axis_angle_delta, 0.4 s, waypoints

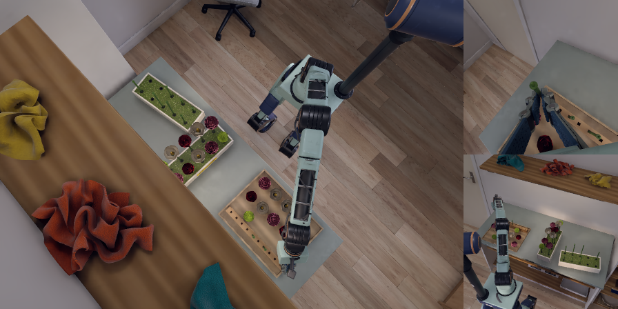R 701 413 222, 41 41 -82, 70 -71 0, 7. Base. Camera 647 80 1260, -13 -12 -98, -66 75 0

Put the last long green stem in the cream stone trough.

position: -3.8 -12.5 6.9; rotation: -0.04 0.01 -1.00 8.4; gripper: 0.0
base: 0.0 0.0 0.0
